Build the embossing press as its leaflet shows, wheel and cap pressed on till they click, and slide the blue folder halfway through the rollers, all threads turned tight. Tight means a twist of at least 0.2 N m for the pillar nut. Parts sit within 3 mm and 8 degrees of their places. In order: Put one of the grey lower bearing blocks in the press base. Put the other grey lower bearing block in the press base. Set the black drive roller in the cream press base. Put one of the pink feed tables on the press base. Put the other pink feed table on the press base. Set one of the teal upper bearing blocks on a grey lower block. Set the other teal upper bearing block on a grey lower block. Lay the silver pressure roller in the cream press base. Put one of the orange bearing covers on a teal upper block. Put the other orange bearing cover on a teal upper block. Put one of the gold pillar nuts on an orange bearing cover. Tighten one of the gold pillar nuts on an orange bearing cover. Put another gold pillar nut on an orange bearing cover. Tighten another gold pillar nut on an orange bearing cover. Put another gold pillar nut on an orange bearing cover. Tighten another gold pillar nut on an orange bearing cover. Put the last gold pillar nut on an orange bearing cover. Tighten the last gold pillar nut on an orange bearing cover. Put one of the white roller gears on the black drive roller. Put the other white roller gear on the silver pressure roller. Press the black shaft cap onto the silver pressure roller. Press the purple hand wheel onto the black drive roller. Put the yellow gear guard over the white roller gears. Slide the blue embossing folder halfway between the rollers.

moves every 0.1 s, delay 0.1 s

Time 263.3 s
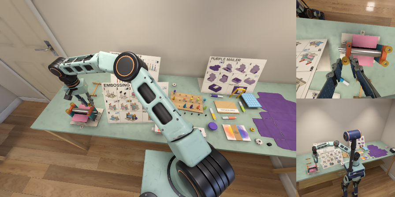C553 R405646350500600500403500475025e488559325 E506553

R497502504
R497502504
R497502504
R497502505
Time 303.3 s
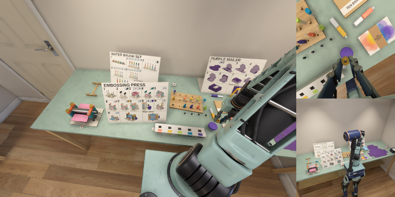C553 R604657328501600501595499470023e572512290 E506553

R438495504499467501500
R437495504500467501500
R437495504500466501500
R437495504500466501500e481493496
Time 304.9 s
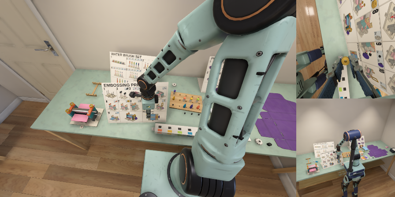C553 R494648333501600500481500598023e536509300 E506553

R437496504500466501500
R438496504500467501500
R437495504500467501500
R438495503500467501500
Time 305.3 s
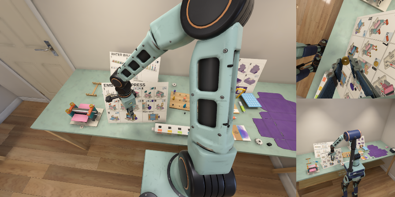C553 R470646334501600500440501580023e528516309 E506553

R438495503501467501500
R438495503501467501500
R439495503501467501500
R440496504501467501500
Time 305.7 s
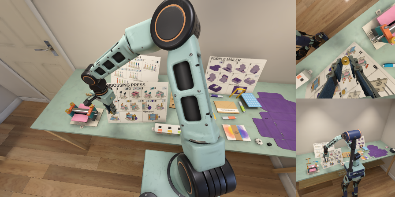C553 R442643335501600500408501540023e515527319 E506553

R442496503501469501500
R443496503500470501500
R449497503501472501500e464534501
R455500503501476501500
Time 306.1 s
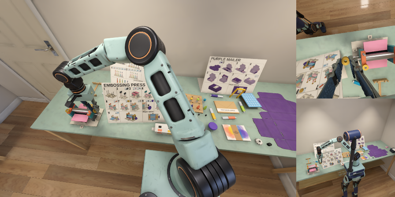C553 R414641337501600499401501487023e494546323 E506553

R472508501501485501500
R488514500501493501500
R497510501
R500503501
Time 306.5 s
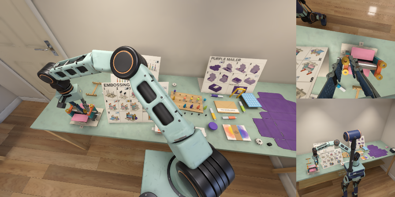C553 R404644337501600500405501468023e487553322 E506553

hold
hold
hold
R499501502
R498502504
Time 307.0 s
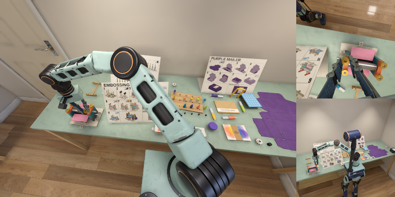C553 R403645337500600500405500468023e487553322 E506553

R497503504499500500500
R497502504
R497502504
R498503504
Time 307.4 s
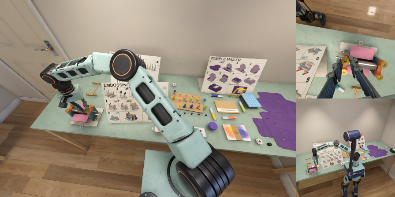C553 R402646339500600499405500468023e486555322 E506553

R499504502
R499505501
R500505500
R500505500
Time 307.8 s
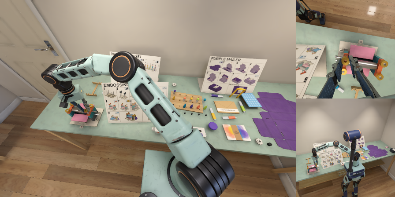C553 R402648340500600499405500468023e485557322 E506553

R500505500
R500506499
R500506499
R500506500
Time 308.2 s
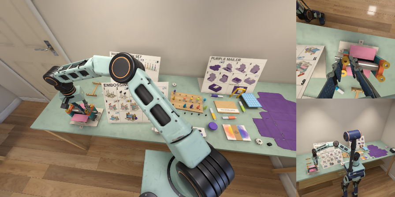C553 R402650340500600499405500468023e485558322 E506553

R500505500
R500505500
R500505500
R501504500
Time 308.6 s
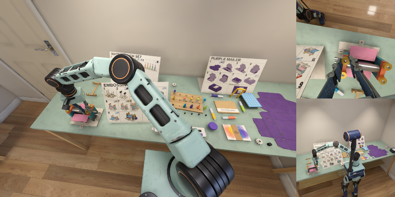C553 R402653340500600499405500468023e485559323 E506553

hold
R500500500
hold
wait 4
R501501500500524500500
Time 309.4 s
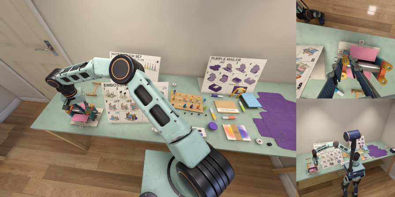C553 R401653340500600500405500468023e485559323 E506553

R501501500500548500500
R501501500500556499500
R501501500500557499500
R501501501500557500500
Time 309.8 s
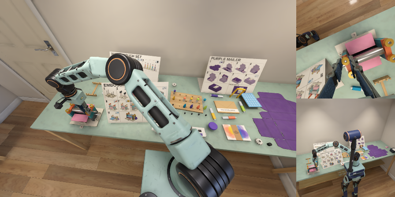C553 R402653340500600500406500535023e483556320 E506553

R501501501500557500500
R501501501500558499500e496496494
R501501501500558499500
R501501501500557500500
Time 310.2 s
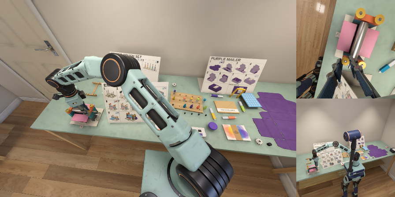C553 R402654340500600500477500597023e481553316 E506553

R501501501500557500500
R500500502500557500500
R500500502500558500500
R501500502500557500500
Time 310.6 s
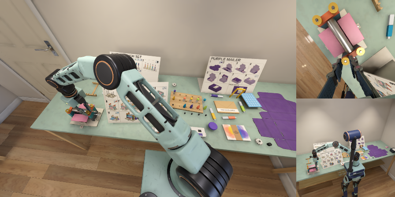C553 R402654340500600500551500586023e479550313 E506553

R501500502500558500500
R501500502500558500500
R501500502500557500500
R501500503500558500500
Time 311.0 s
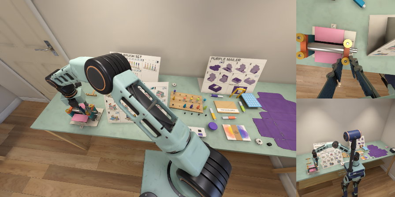C553 R402654339500600499600500505023e475548307 E506553

R501500503500557500500
R501500503500557500500e495499492
R501500503500557499500
R501500503500558499500
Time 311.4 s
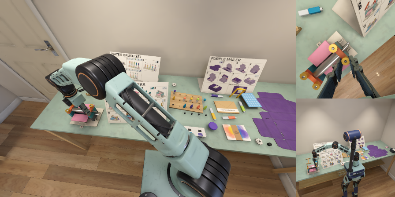C553 R401654339500600499568499427023e472547302 E506553

R501499503501557499500
R501499502501557499500
R501499502501553499500
R501499502501533499500
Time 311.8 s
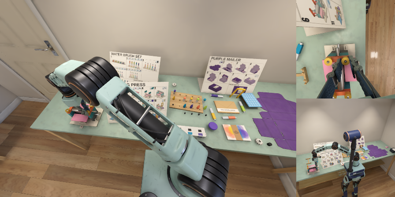C553 R401654339499600499499499400023e470547298 E506553

hold
hold
R501499502500500500500
hold
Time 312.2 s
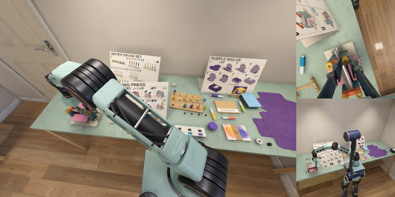C553 R401654339500600499480499402023e469547296 E506553

hold
R500500500500500500500
hold
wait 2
R501500501501474500510
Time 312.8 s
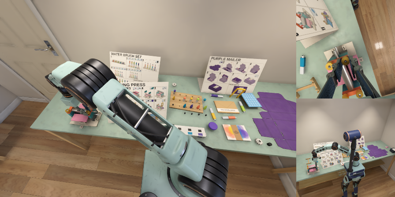C553 R401654339500600499479499402023e468547296 E506553

R501500502501449499509
R501500502500442499500
R500500500499443500500
R500499500500441500500
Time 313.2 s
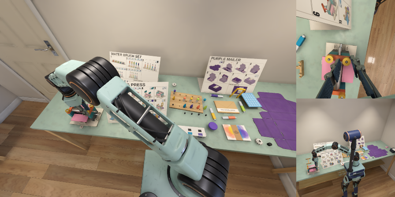C553 R402654340501600500537500407032e470547299 E506553

R500500500500441500500
R500500499500442500500
R500501500500442500500
R500500500500442500500
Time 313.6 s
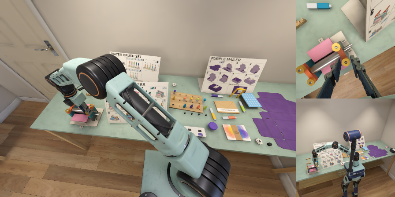C553 R402654340500600500596500471032e473547304 E506553

R500500499499442500500
R500500499499443500500
R500501500500442500500e508506514
R500500500500442500500
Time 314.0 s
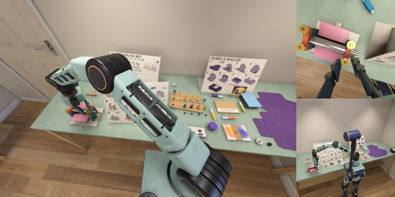C553 R402654340500600499577500564032e477549311 E506553

R500500500500441500500
R500501500500442500500
R500501500500443500500
R500500500500442500500
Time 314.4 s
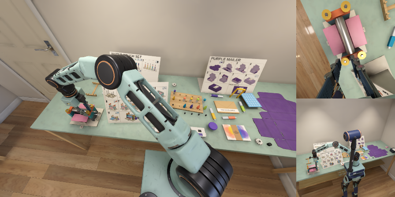C553 R402654340500600499499501600032e480552315 E506553

R500500500500441500500
R500500499500442500500
R500500500500443500500
R500500499500443500500e507509510
